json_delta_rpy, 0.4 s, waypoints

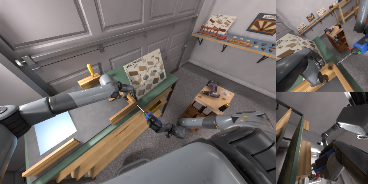R 353 -196 40, 90 42 7, -39 75 54, 35, tips 3 19 121, 25 65 124, 6 75 125, -14 67 121. L 531 -108 111, -4 -5 -100, -35 94 -4, 30, tips 17 -22 123, 26 -72 125, 6 -66 125, -15 -72 121. Base. Camera 124 -25 634, 62 -22 -75, -33 -94 0

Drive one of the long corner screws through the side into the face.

{"right": {"position": {"x": -0.3, "y": -0.4, "z": -0.7}, "grip": 0.21, "thumb": {"thumb_x": 12.3, "thumb_y": 45.8, "thumb_z": -16.7}, "index": {"index_x": -1.5, "index_y": -22.5, "index_z": -9.3}, "middle": {"middle_x": 0.0, "middle_y": -16.3, "middle_z": -5.0}, "ring": {"ring_x": 0.9, "ring_y": -6.9, "ring_z": -2.1}}, "left": {"position": {"x": 11.7, "y": -12.8, "z": 2.3}, "rotation": {"roll": 0.1, "pitch": 0.0, "yaw": 0.1}, "grip": 0.36, "thumb": {"thumb_x": 0.1, "thumb_y": 0.3, "thumb_z": 0.0}, "index": {"index_x": -0.1, "index_y": -0.2, "index_z": 0.0}, "middle": {"middle_x": 0.0, "middle_y": -5.5, "middle_z": -0.2}, "ring": {"ring_x": 0.1, "ring_y": -0.7, "ring_z": 0.0}}}
